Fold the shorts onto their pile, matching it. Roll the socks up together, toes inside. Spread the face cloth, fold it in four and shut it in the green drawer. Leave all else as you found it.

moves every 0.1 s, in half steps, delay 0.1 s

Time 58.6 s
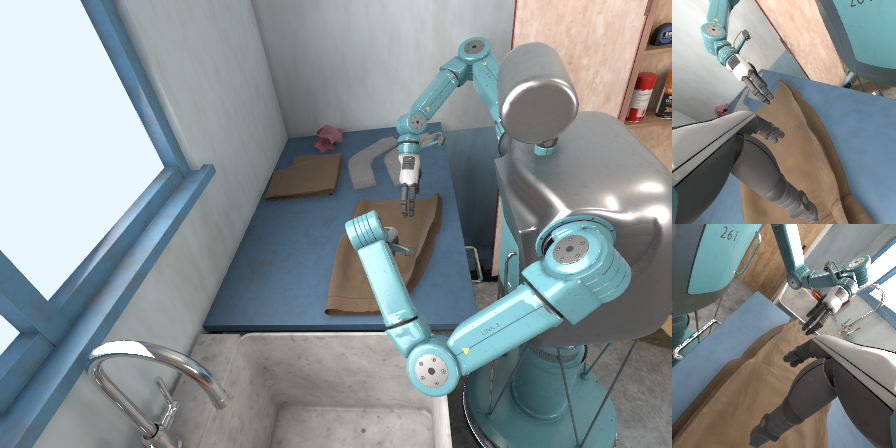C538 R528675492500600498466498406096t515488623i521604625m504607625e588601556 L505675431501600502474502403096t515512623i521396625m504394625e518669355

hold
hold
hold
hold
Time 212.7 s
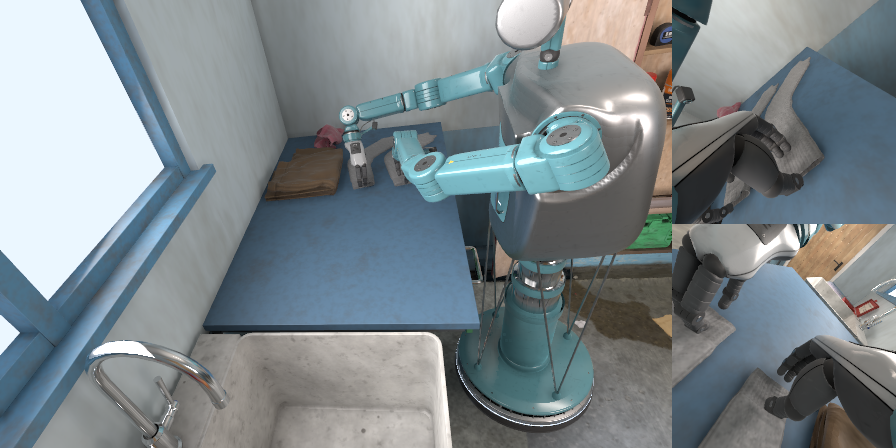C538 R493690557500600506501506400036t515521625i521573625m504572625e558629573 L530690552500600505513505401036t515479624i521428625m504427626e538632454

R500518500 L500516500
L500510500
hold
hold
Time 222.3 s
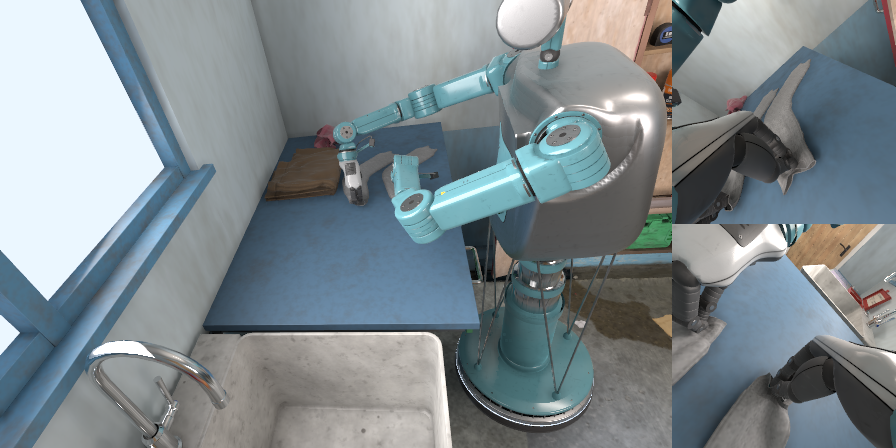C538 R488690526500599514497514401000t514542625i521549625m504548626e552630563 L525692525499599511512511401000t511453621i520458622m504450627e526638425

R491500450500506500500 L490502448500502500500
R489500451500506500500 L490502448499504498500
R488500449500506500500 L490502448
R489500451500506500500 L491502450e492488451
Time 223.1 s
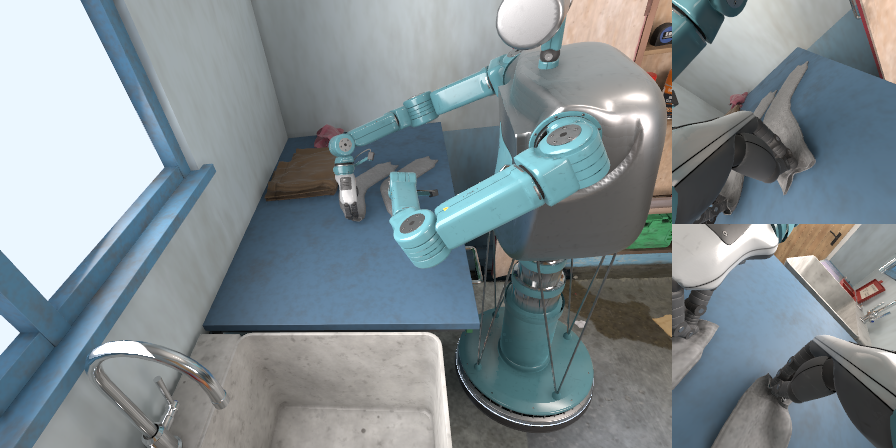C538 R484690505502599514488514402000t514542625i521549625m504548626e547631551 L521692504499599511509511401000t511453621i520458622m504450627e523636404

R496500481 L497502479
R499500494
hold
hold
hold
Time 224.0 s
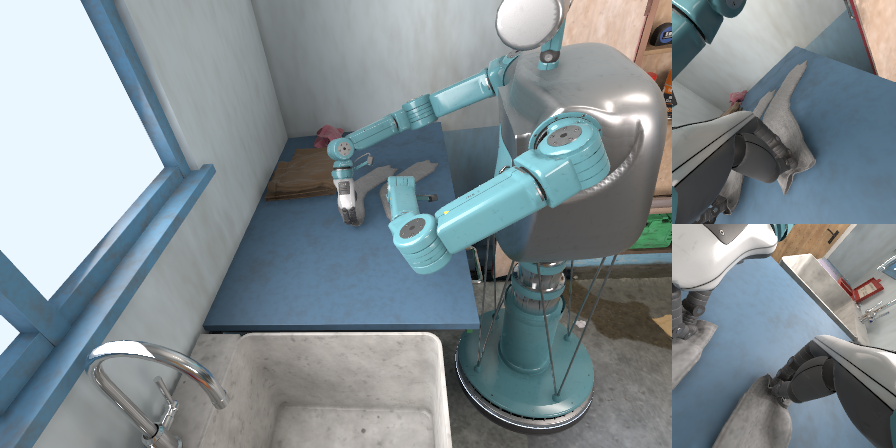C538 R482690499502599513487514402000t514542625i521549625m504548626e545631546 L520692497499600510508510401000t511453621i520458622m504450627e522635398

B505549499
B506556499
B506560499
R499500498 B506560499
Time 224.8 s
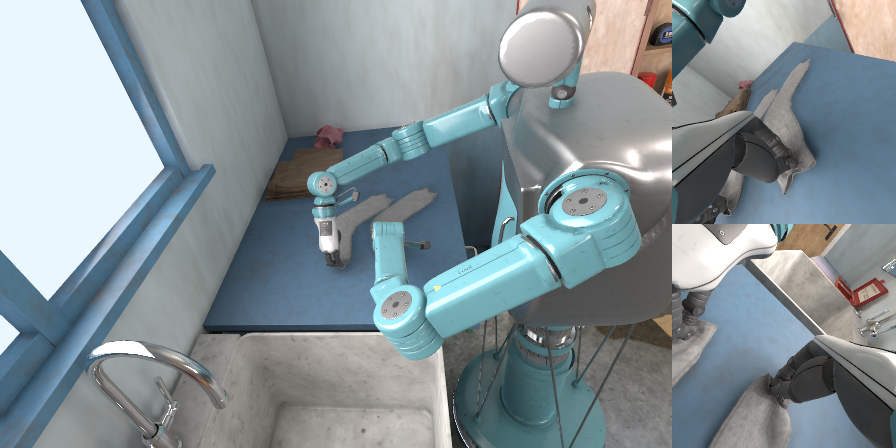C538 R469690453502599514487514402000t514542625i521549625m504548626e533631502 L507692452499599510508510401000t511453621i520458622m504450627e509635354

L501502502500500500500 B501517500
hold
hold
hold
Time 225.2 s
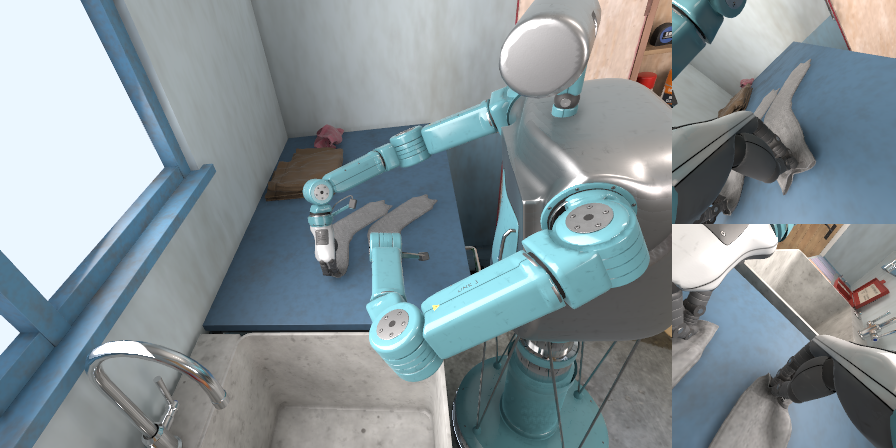C538 R467690447502599514487514402000t514542625i521549625m504548626e530631493 L505692445499599511508511401000t511453621i520458622m504450627e506635345

hold
L500502500
hold
hold
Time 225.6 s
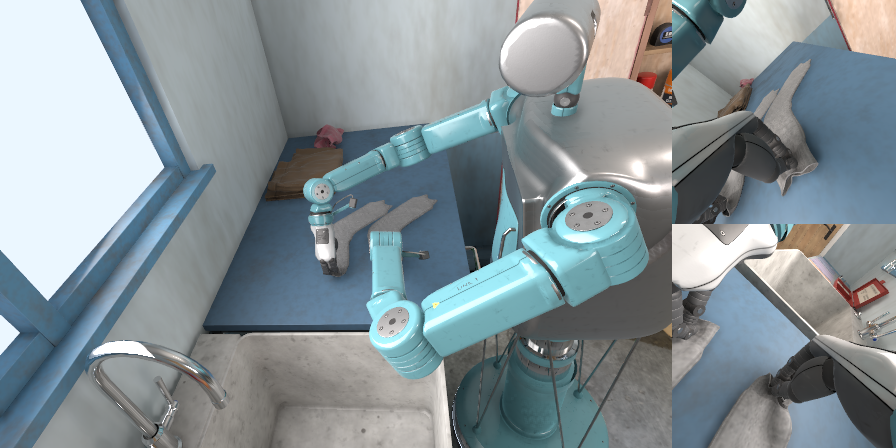C538 R467690448502599514487514402000t514542625i521549625m504548626e530631494 L505692446499599510508511401000t511453621i520458622m504450627e507635346

hold
L500500500
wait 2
E500507
E500522
E500534
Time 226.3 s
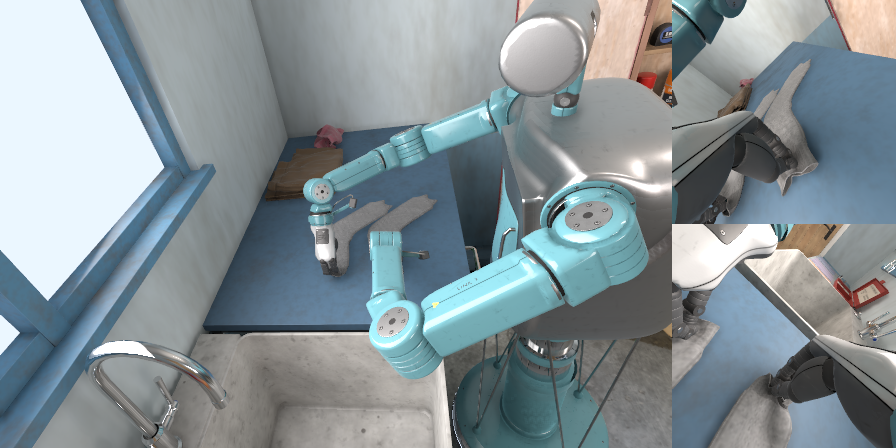C538 R467690447502599514487514402000t514542625i521549625m504548626e530631494 L505692446499599510508510401000t511453621i520458622m504450627e506635346

E500531
hold
hold
hold
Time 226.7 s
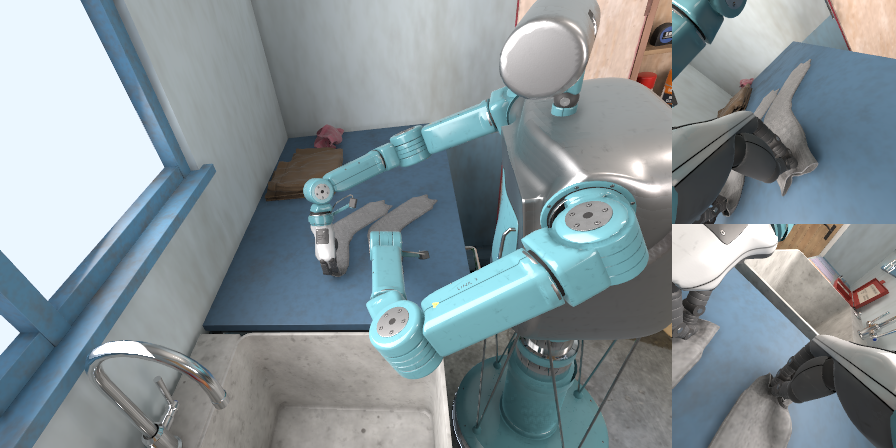C538 R467690447502599514487514402000t514542625i521549625m504548626e530631494 L505692446499599510508510401000t511453621i520458622m504450627e506635346

hold
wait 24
R500502500497500499500 L500494500t508472484i497518489
R500504500496500500500 L500488500t506486493i499505497m501505495
R501504502494500501500 L500484500497500499500t504513502i502480504m500481501
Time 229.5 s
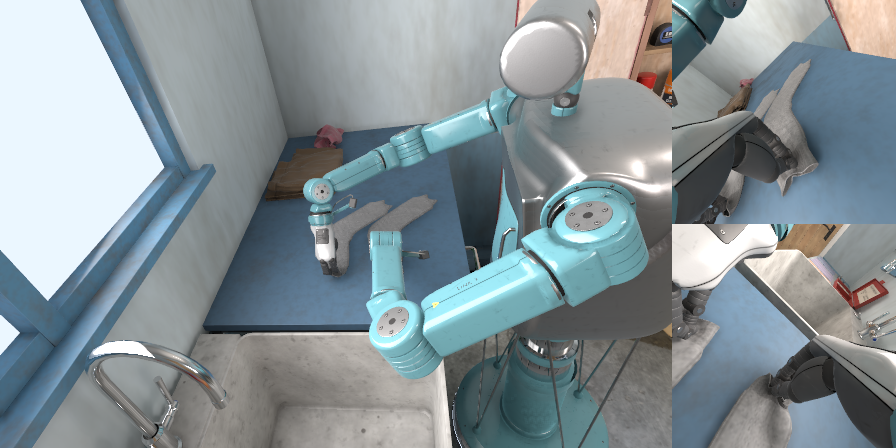C538 R467690447502599513487513402000t514542625i521549625m504548626e530631494 L505692446499599510507510401000t511453621i520458622m504450627e506634346

R501504502494500501500 L500484500t504532504i502461504m499469501
R501506502494500501500 L499484503t503537504i501460503m500475499
R500504500494500501500 L501486502t503529502i501475500
R500502500 L501490502i500490499m501492498
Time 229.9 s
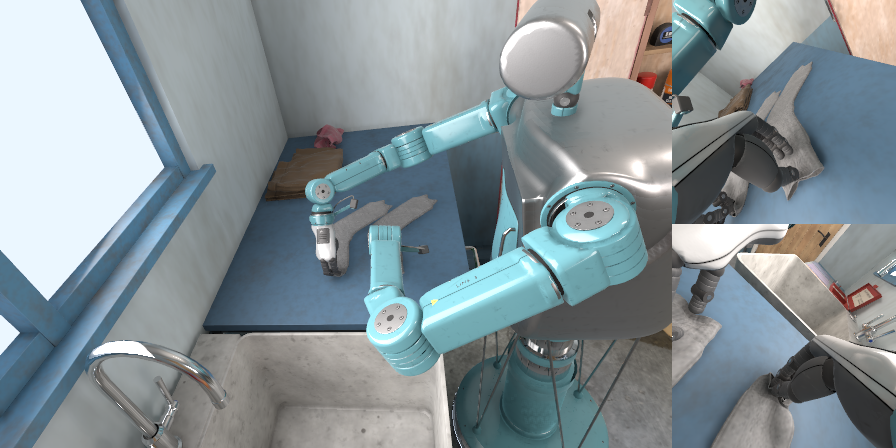C538 R468691448501600509487509401000t514542625i521549625m504548626e531633495 L505689446499600509507509401036t514476625i521426627m503424628e506633346

L500496500i500498499
hold
hold
Rt506540478m501486492 L500496500
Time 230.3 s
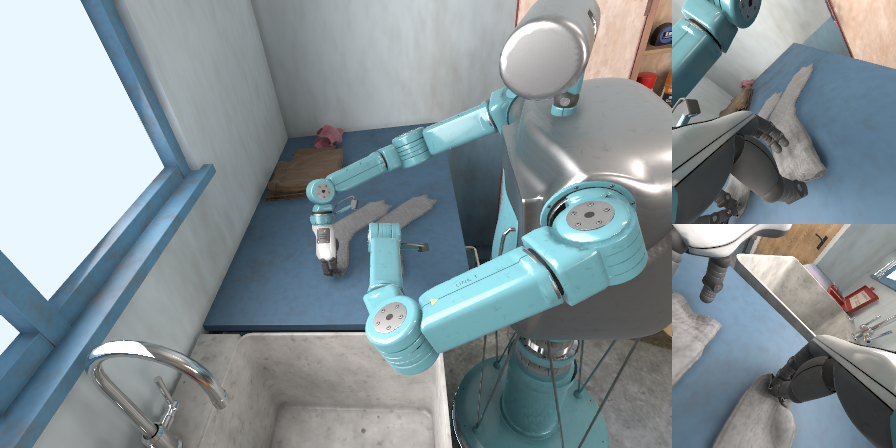C538 R467692447501600507487507401000t514542625i521549625m504548626e532633495 L505687446500600509508509401057t515490624i521417626m504417626e505632346

Rt504525488i499490494m500497496 L500492500497500499500
R499498498497500499500t502495499i501516502m500513499 L498490501
Rt501474500i501533501m500532501 L497488499498502501500
Rt502466500i499533500m501529500 L499488498
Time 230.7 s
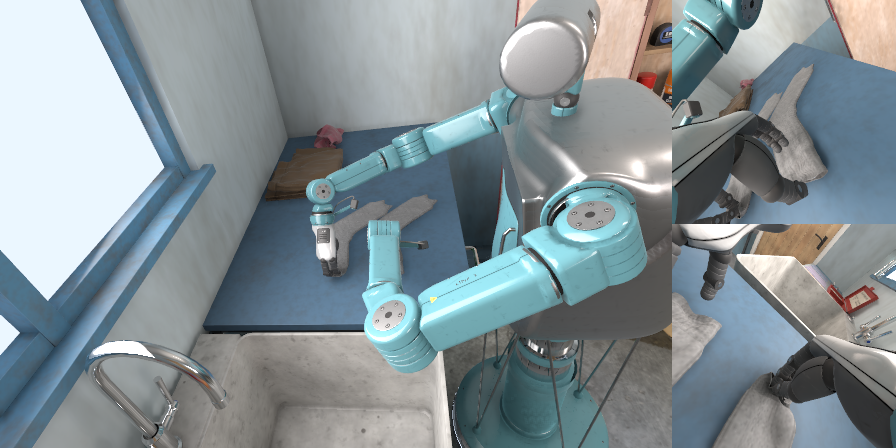C538 R467691447501600506487506401000t514543624i522552625m504552625e532633495 L505686446500600508507508401058t515490624i521417625m504417626e505631346

R501498497498498501500t500469500i499524499m500520500 L499488498497502499500
Rt500485499i499508499m500510499 L498488501
R500498500498500501500t500496500 L498486501498502501500
R499498498 L499486498
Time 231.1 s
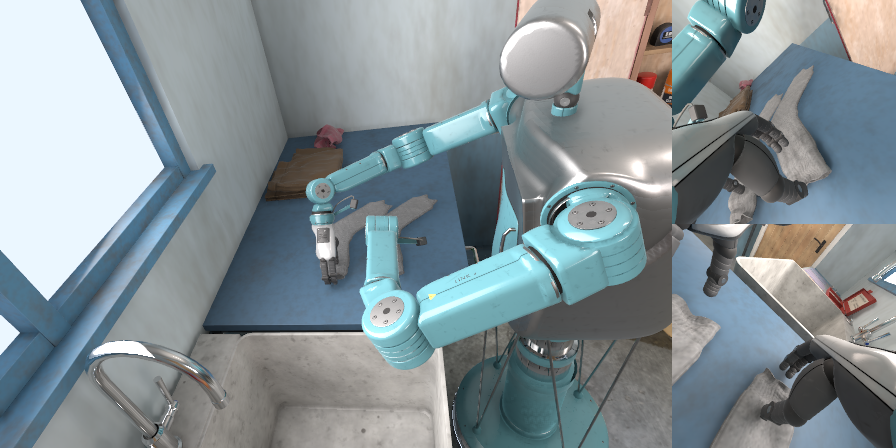C538 R467691447501600505487505401057t515510624i521584625m504581625e532633495 L505683446500600507506507400058t515490624i521417625m504417626e504629347

R499498498497500499500m500501500 L499488498497502499500
L497490499
L498490501
hold
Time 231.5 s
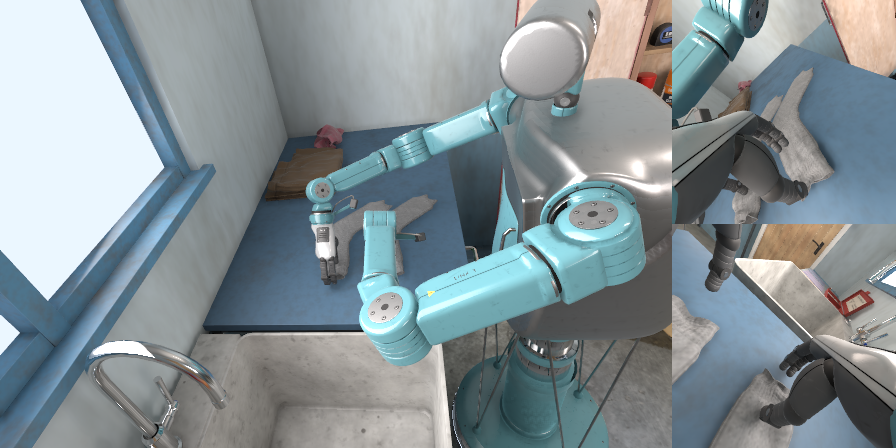C538 R467691447501600504487504401058t515510625i521584625m504583625e532633495 L505681445500600505505505400058t515490624i521417625m504417626e503627347

hold
hold
R500486500498502501500 L499494498
R501470502 L498486497
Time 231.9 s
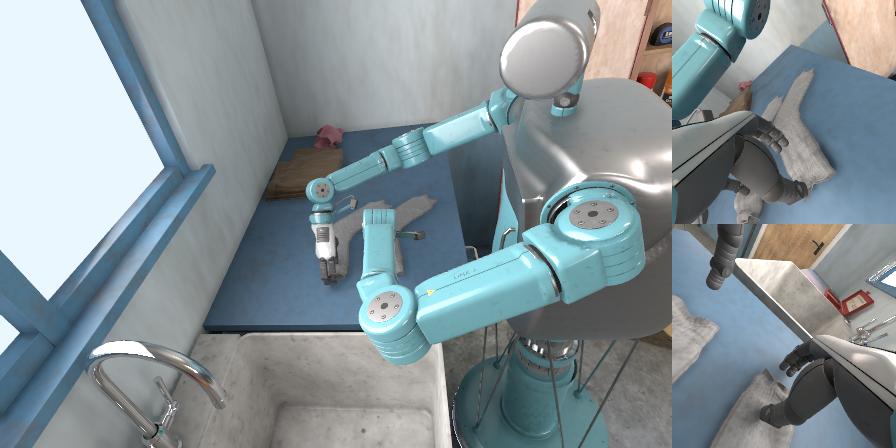C538 R467691447501600504487504401058t515510625i521584625m504583625e532633495 L505680446500600505505505400058t515490624i521417625m504417626e503627347

R501464506498504501500 L496482498
R501466509497504499500 L496484498
R502468511496502500500 L496486498
R501470513496504500500 L495488496
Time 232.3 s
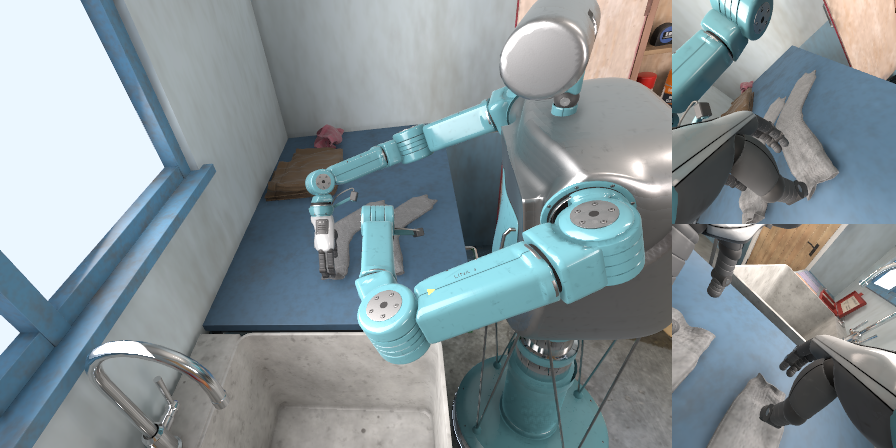C538 R468684448500600502485502401058t515510625i521584625m504583625e532632499 L504677445500600505505505400058t515490624i521417625m504417626e503625346

R504478519498510501500 L493490497500502500500
R510484529500516500500 L492494498
R517488544499520498500 L493496500500502500500
R523488558500522500500 L493496500
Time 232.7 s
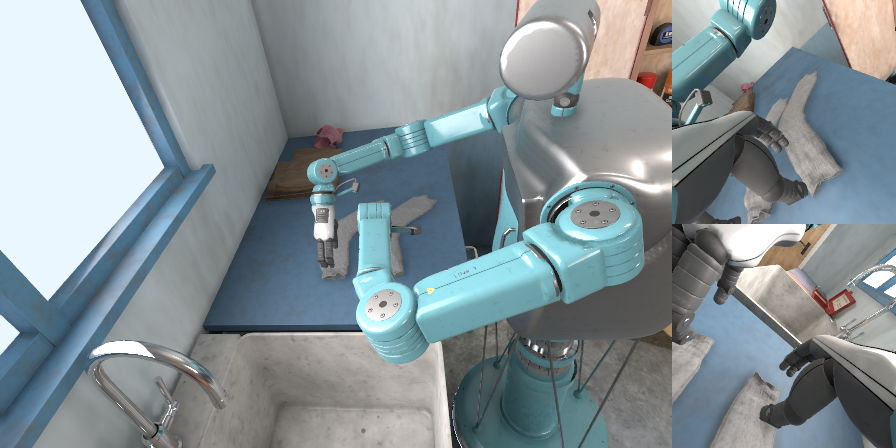C538 R469679452500600500478500402058t515510625i521584625m504583625e535631505 L502675444500600505504505400058t515490624i521417625m504417626e502623346

R533488571500524500500e551496574 L488496500500502500500
R539488581500524500500e560492578 L486498499
R543492588499524498500e567492574 L486498499500502500500
R544494590499524498500 L486498499
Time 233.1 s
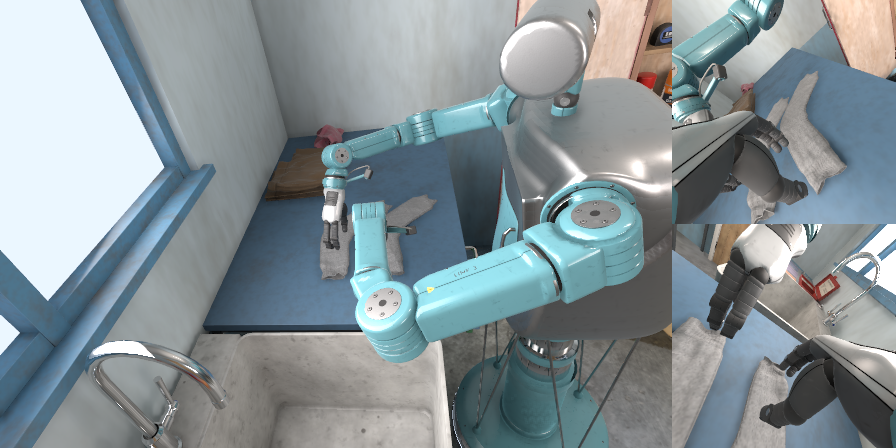C538 R475676467500600500461500408058t515510625i521584625m504583625e546631520 L500674444500600505503505400058t515490624i521417625m504417626e502623346

R541494585500524500500 L482498501
R540496579500524500500 L480500502500502500500
R536500569500522500500 L477500504
R534502561500520500500 L475502505500504500500
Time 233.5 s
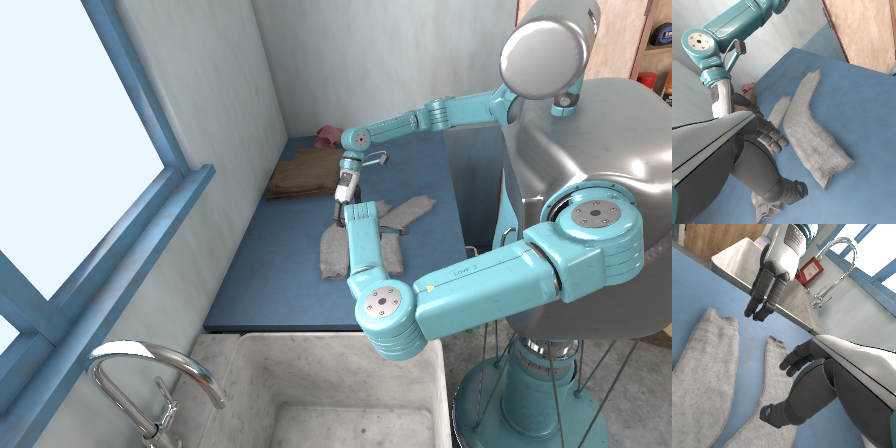C538 R484675485499600500445500416058t515510625i521584625m504583625e561629534 L496674444500600505501505400058t515490624i521417625m504417626e502622346

R533504555498518501500 L468506509498504501500
R531506552497518499500 L460508515498504501500e496494528
R529508548499518498500 L456510519498504501500
R528510544500518500500 L452512521
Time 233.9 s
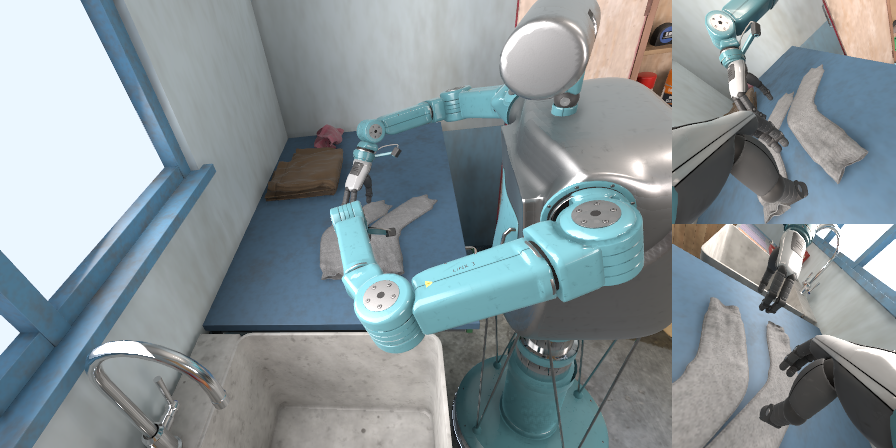C538 R492676497499600499433499425058t515510625i521584625m504583625e573626540 L490675446500600505498505400058t515490624i521417625m504417626e502622350

R526512540500516500500 L450516525497502499500
R525512539498516501500 L448516526497504499500
R524514537498516501500 L448516526
R524514532500514500500 L447514525501502502500
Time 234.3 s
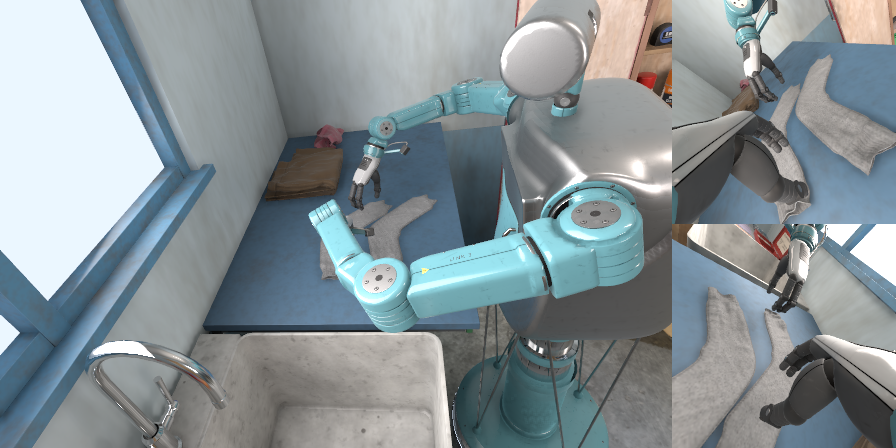C538 R497678506499600499424498434058t515510625i521584625m504583625e583623544 L479678451501600503496503400058t515490624i521417625m504417626e502623361

R521514527500512500500 L449514523499502503500
R518514522500512500500 L455514522498502501500
R510508513500508500500 L474508515
R503502505 L490504503
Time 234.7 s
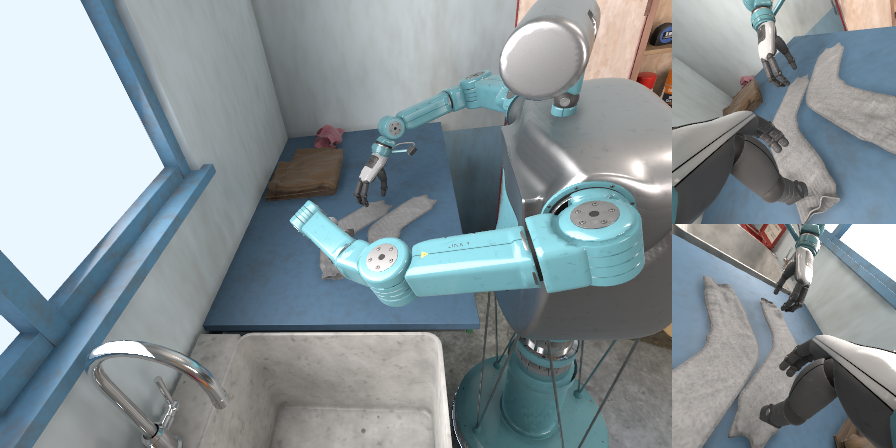C538 R502681512498600499418498442058t515510625i521584625m504583625e589620545 L468681457501600502494502400058t515490624i521417625m504417626e505624375

hold
L497500499
hold
hold
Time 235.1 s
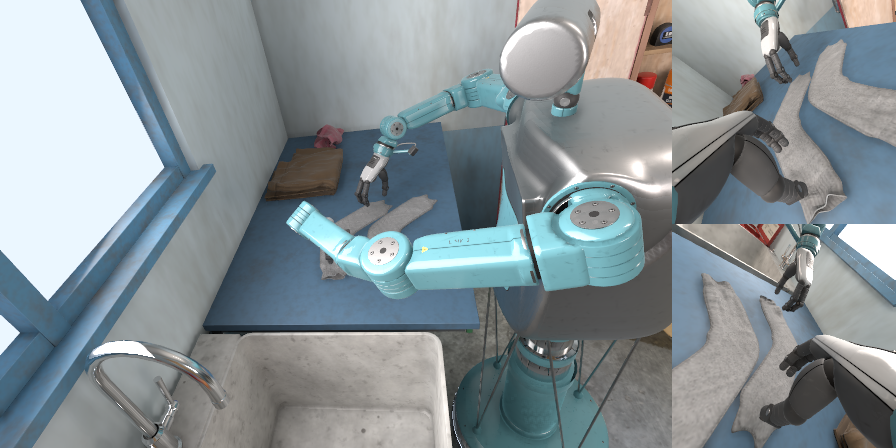C538 R502681513498600499418498443058t515510625i521584625m504583625e590620546 L467681457501600502494502400058t515490624i521417625m504417626e506624377

R496506500 L498506497
R490514503500502500500 L499514494
R490522506 L499520494
R490522506500502500500 L497522495
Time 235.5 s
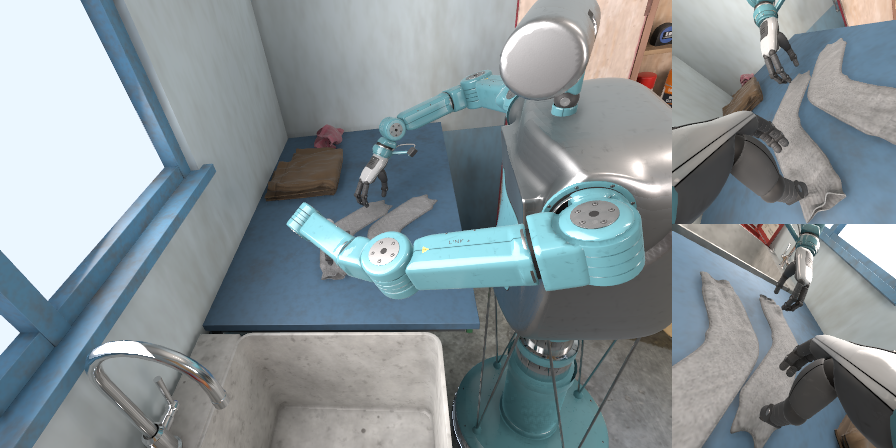C538 R501683513498600499417498444058t515510625i521584625m504583625e589621545 L467683457501600502494502400058t515490624i521417625m504417626e506625377

R490524506500504500500 L497524495
R491524505 L500526496
R495524503501502502500 L501524497
R498524501e495502499 L499524498
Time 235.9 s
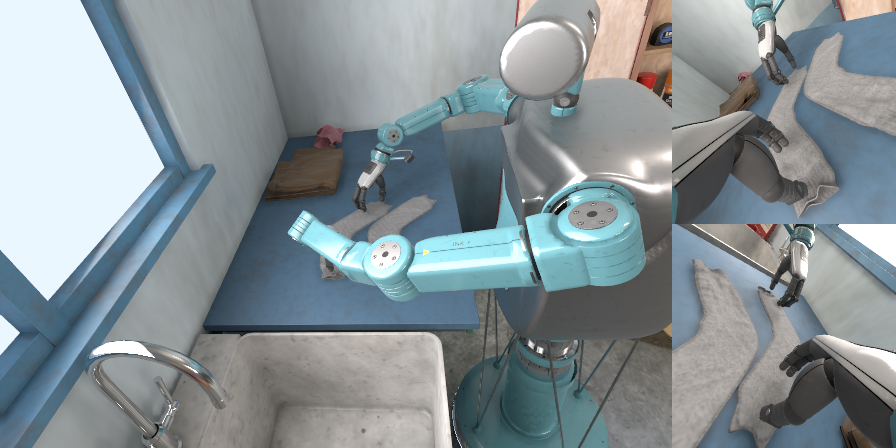C538 R499688515498600499416498446058t515510625i521584625m504583625e587624544 L467688456501600502494502400058t515490624i521417625m504417626e507627377

R500522500500502500500 L500522500
R500518500 L500520500
R502512499
L500504500
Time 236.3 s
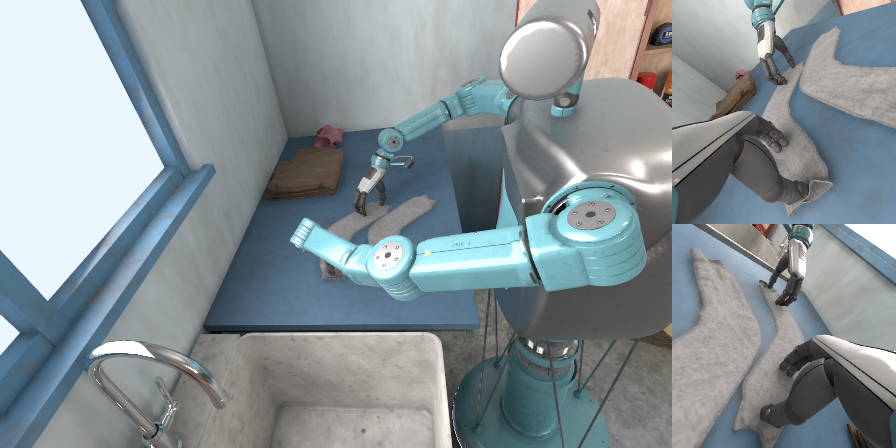C538 R499693515498600499416498447058t515510625i521584625m504583625e586625544 L467693455501600502494502400058t515490624i521417625m504417626e508629379

hold
hold
R497504499t500502500i500497500m500497500 L499502503t500496500i500503500m500503500
R496504498t500505500i500495500m500495500 L499502505t500494500i500505500m500505500
R495504496t500505500 L500502507m500505500
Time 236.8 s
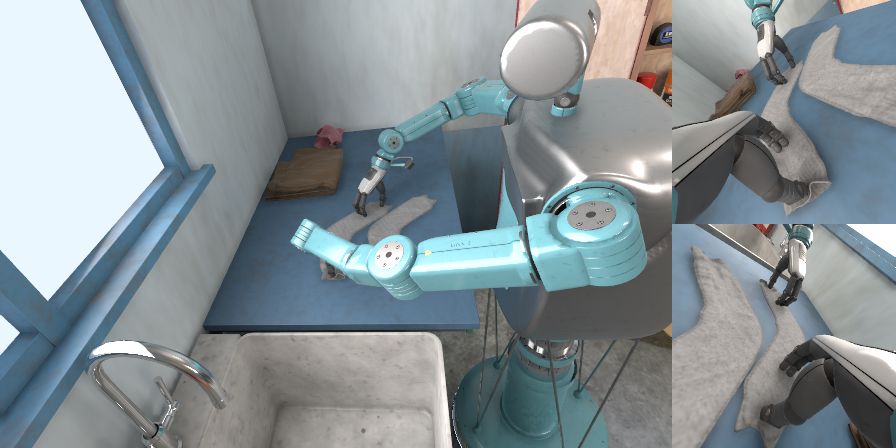C538 R499693515498600499415498447058t515510625i521583625m504583625e586625544 L467693456500600502494502400057t515490624i521417625m504417626e509629380

R493504497i500495500m500495500 L500502507503500501500t500495500i500505500m500505500
R493504497498500501500t500504500i500495500m500495500 L500502507t500496500i500505500m500506500
R493504497t500504500i500495500m500495500 L500502507t500496500i500505500m500506500
R495504496t500504500i500495500m500495500 L500502507t500496500i500505500m500506500
